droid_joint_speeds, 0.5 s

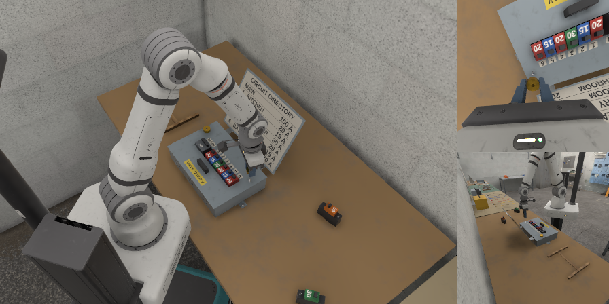R joints 42 22 131 0 27 -167, 348 -257 985, 0 0 -100, 82 57 0, 25. Torso joints 593. Base. Camera -367 -421 2019, 58 19 -79, 29 -96 -2

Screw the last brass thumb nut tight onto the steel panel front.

[0.00, 0.10, 0.01, 0.00, -0.11, 0.00, 0.83, 0.000, 0.000, 0.000, 0.000]
